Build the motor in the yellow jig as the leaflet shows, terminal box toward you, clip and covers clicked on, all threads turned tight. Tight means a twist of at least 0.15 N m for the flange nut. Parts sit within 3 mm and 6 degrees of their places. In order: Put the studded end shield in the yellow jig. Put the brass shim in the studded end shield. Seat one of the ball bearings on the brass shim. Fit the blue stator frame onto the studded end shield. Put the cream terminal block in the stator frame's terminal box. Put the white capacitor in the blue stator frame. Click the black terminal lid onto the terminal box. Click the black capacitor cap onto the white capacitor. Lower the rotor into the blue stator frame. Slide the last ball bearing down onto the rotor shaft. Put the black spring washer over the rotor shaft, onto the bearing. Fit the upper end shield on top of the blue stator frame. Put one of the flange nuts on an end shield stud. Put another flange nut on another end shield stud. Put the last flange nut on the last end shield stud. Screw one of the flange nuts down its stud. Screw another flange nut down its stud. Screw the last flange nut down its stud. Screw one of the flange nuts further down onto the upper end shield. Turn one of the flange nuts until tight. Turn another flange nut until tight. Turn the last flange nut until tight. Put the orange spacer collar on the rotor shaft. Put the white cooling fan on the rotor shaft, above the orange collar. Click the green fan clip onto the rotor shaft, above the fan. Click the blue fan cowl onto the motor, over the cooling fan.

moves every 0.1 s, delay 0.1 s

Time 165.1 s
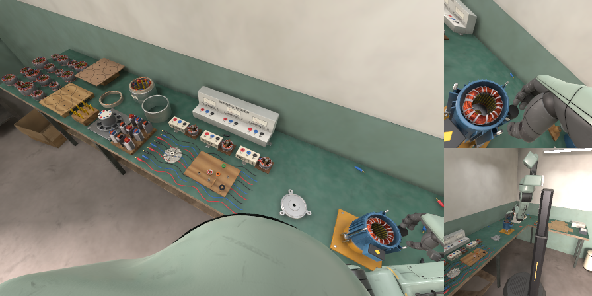C554 R663682288504600503533496594040t519527648i530586651m509586650r487549579e571640248 E519554

R500484500
hold
R500500501500500500500
R500500500
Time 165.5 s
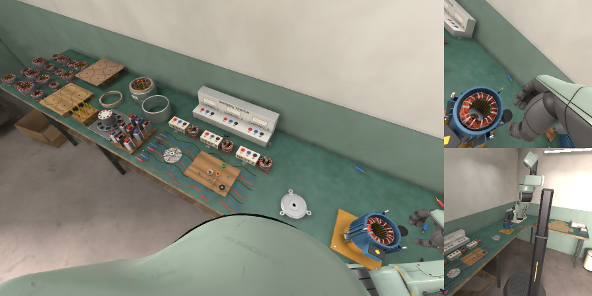C554 R663675288504600503533496594040t519527648i530586650m509586650r487549579e573639249 E519554

R500500500 B499500499
B495500496
B487500489
B476500482
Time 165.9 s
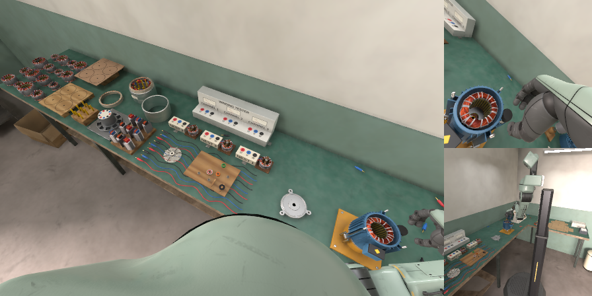C554 R663675288504600502533496594040t519527648i530586650m509586650r487549579e572639248 E519554

B467501475
R499498495 B459501468
B452502464
B447502461
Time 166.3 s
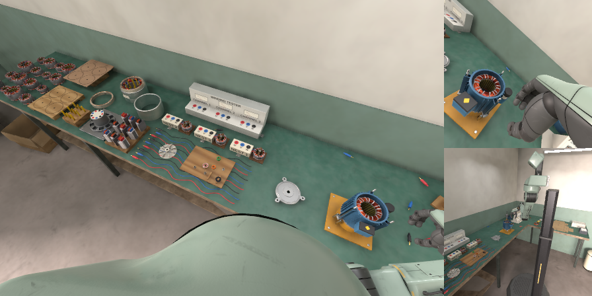C554 R663675288504600502533497594040t519527648i530586650m509586650r487549579e573638249 E519554

B444502459
B441502457
B441502456
B443502457
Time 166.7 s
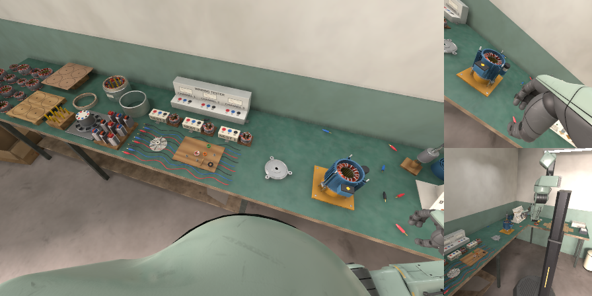C554 R663675288504600503533496594040t519527648i530586650m509586650r487549579e572638248 E519554

B446502459
B450502463
B456502468
B464501474
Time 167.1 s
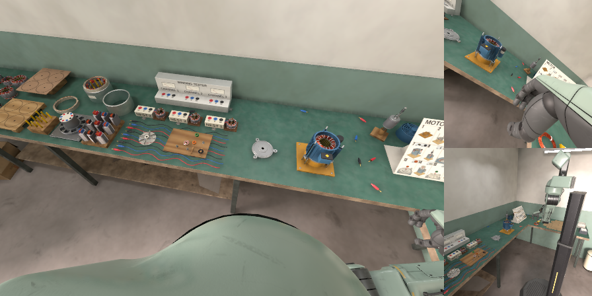C554 R663675288504600503533496594040t519527648i530586650m509586650r487549579e573639249 E519554

B473501481
B482501487
R500501504 B492501494
B502501497
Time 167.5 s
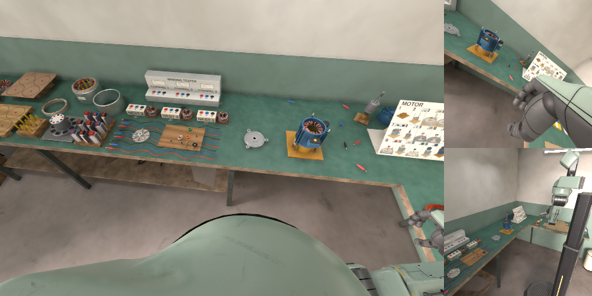C554 R664675288504600503533496594040t519527648i530586650m509586650r487549579e573639250 E519554

B509500492
B516500483
B523500475
R501501499 B529500468
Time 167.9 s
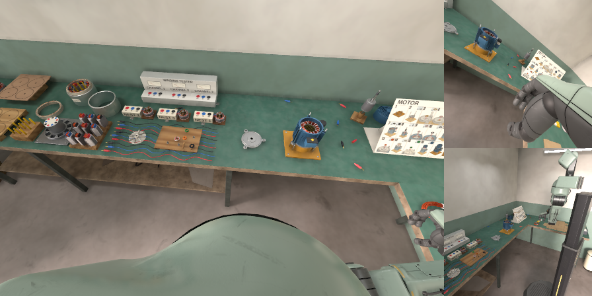C554 R663675288504600503533496594040t519527648i530586650m509586650r487549579e573639249 E519554

R501501500 B535499461
B541499455
B546498451
B551498447
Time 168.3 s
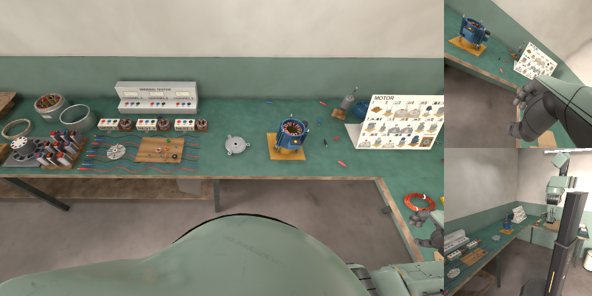C554 R664675288504600503533496594040t519527648i530586650m509586650r487549579e573639249 E519554

R501500499 B555497443
B558497439
B560496437
B562496436
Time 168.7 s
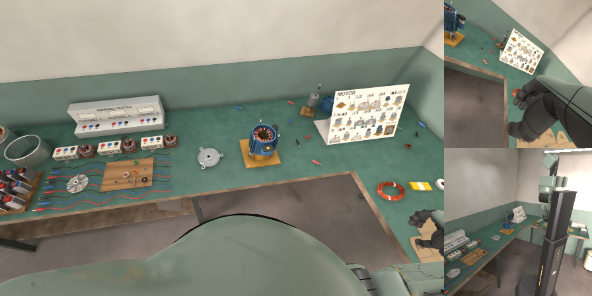C554 R664675287504600503533496594040t519527648i530586650m509586650r487549579e573639248 E519554

B563496436
B564496436
B563496437
B561496439
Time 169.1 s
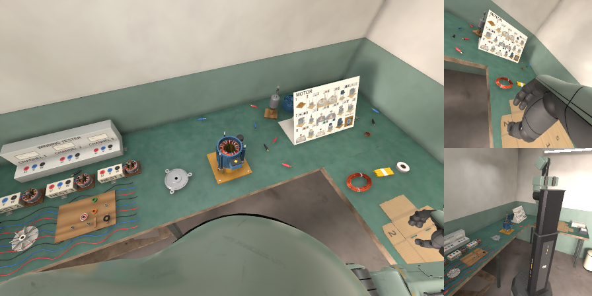C554 R664675288504600503533496594040t519527648i530586650m509586650r487549579e573638249 E519554

B560496441
B556496445
R500500500 B553497449
B548497454
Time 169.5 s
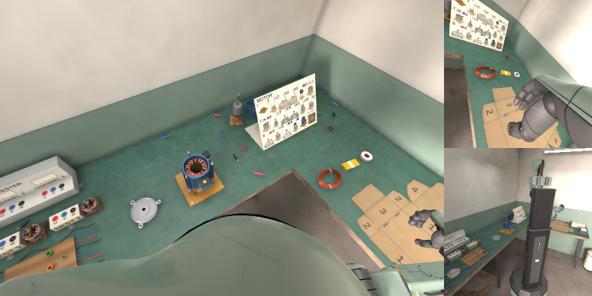C554 R664675287504600503533496594040t519527648i530586650m509586650r487549579e573638248 E519554

B544497457
B537498463
B532498471
B525498476
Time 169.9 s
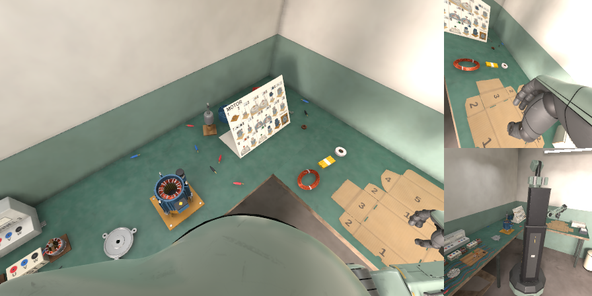C554 R663675287504600503533496594040t519527648i530586650m509586650r487549579e573638248 E519554

R499499500 B519499483
R498499501 B512499490
hold
hold
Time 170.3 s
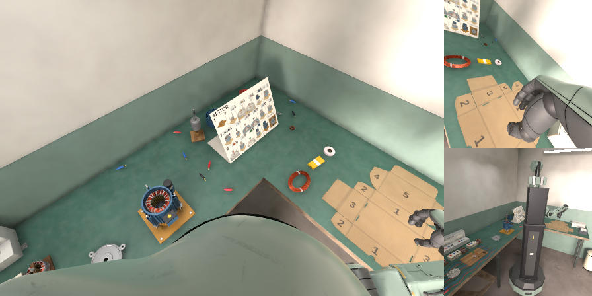C554 R663675288504600503533496594040t519527648i530586650m509586650r487549579e572639248 E519554

hold
R500500499
hold
hold
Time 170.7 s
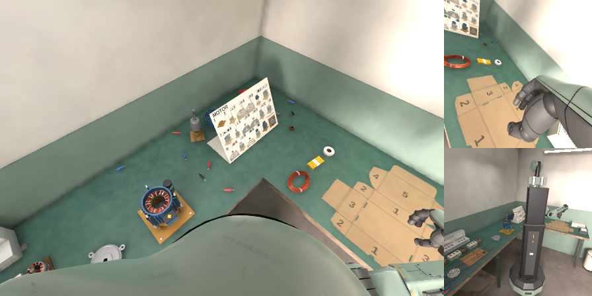C554 R663675288504600503533496594040t519527648i530586650m509586650r487549579e573639249 E519554

hold
hold
R493490504t500498500i501501500m500501500 B500500500
R485481511500499500500t500495500i501505500m500505500
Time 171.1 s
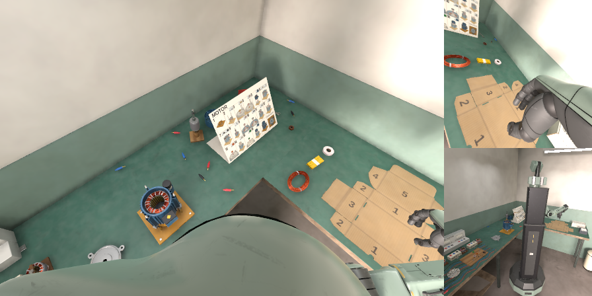C554 R663675288504600503533496594040t519527648i530586650m509586650r487549579e573639249 E519554

R471479522500498500500t500491500i500508500m500508500
R458482531500498500500t500489500i500510500m500510500
R451483535500498501500t500491500i500509500m500509500
R450483535500497501500t500494500
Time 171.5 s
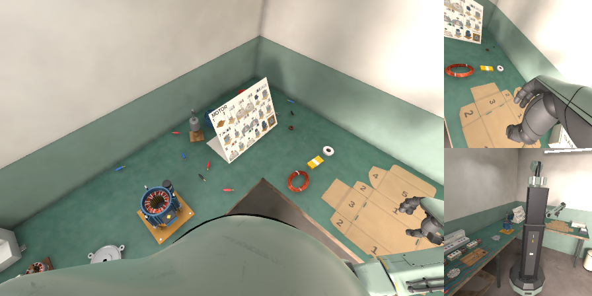C554 R651667297504600503531496595055t519519649i531593650m509594650r487549579e566644253 E519554

R451483535500497501500
R451483536500497501500
R451482536500497501500
R451483536500497502500
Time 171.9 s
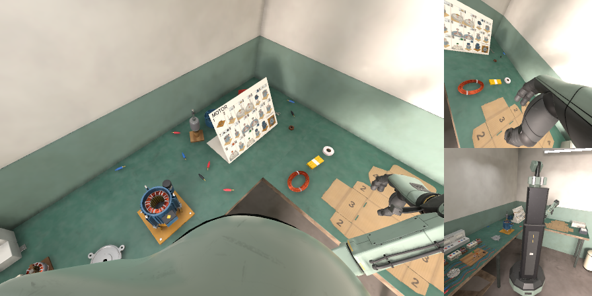C554 R630659313504600503528496596067t519513649i531599650m509599650r487549579e555650259 E519554

R450482536500497502500
R450482536500497501500
R451483536501497501500
R451484536
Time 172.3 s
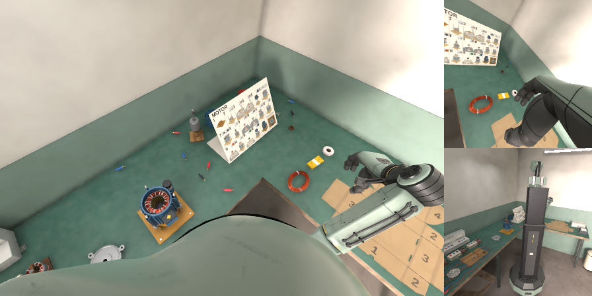C554 R608651328504600503524497597067t519513649i531599650m509599650r487549579e548653266 E519554

R450485536500498501500
R450487536500497501500
R450489536500497501500
R450492536500497501500
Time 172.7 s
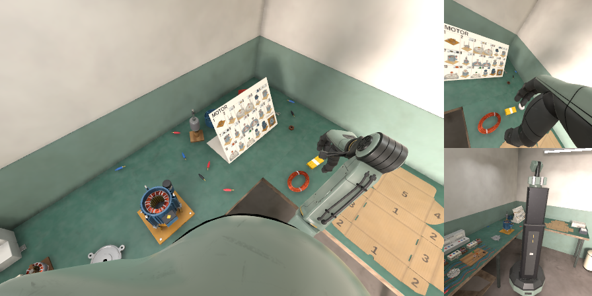C554 R586644344503600503521496598067t519513649i531599650m509599650r487549579e541653275 E519554

R449495537501497501500
R449498537501497501500
R449499536501497501500
R449499536500497500500
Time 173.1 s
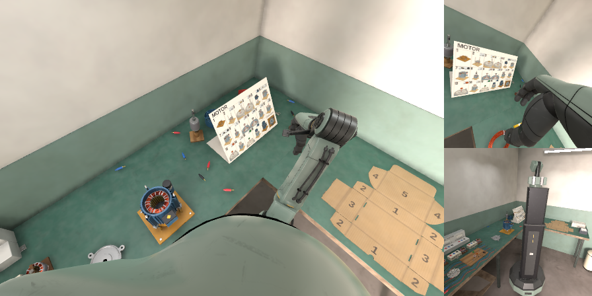C554 R564642360502600503517497599067t519513649i531599650m509599650r487549579e532653284 E519554

R450500537500497500500
R450500537501497501500
R449500536501497501500
R449500537501497500500
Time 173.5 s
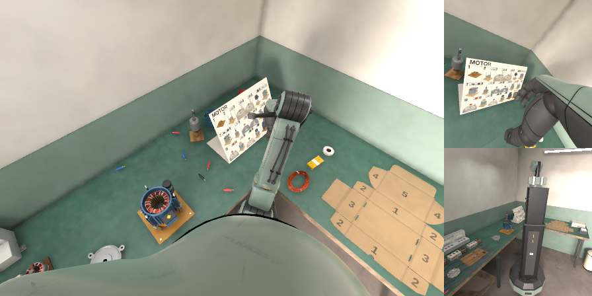C554 R541642377502600503512497599067t519513649i531599650m509599650r487549579e522651292 E519554

R449500537501497500500
R449501537501497501500
R450503536501497501500
R451507536501497501500
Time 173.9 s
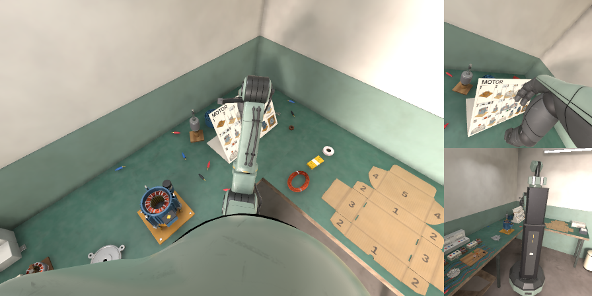C554 R519642393501600503508497600067t519513649i531599650m509599650r487549579e512647301 E519554

R451511536501498500500
R451515535501498500500
R452521535501497501500
R454525534501497501500
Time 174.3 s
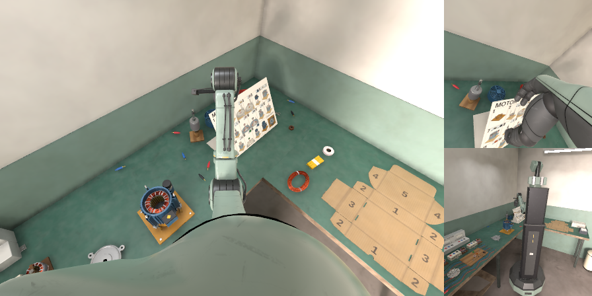C554 R496647409501600502504498600067t519513649i531599650m509599650r487549579e501642308 E519554

R456527534
R457528533502498501500
R458527531502497501500
R461525529
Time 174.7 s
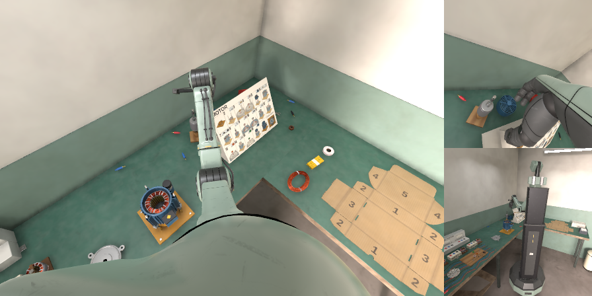C554 R476658424500600502500498600067t519513649i531599650m509599650r487549579e493636314 E519554

R472523522501499500500
R484522513
R494514506
hold
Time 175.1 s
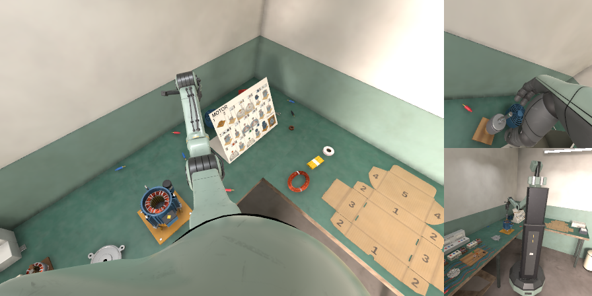C554 R463669433501600502498498600067t519513649i531599650m509599650r487549579e487629319 E519554

R502501500501500501500
R502501500
hold
R501510501
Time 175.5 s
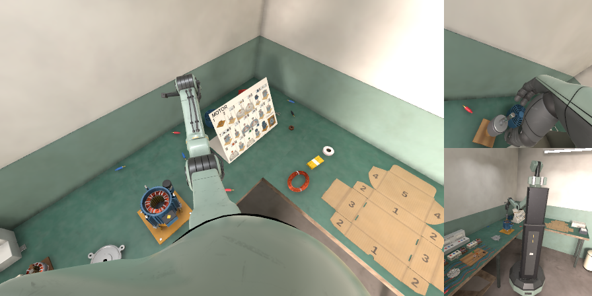C554 R462670434500600503498497600067t519513649i531599650m509599650r487549579e486629319 E519554

R501522501
R501532501
R501537501501499500500
R500537501
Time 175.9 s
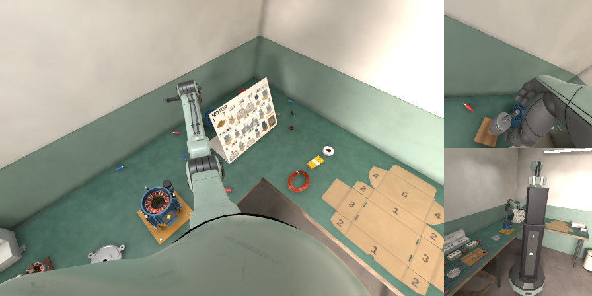C554 R462679434500600503498497600067t519513649i531599650m509599650r487549579e487630319 E519554

R500534500
R500527500
R500520500
R500510500
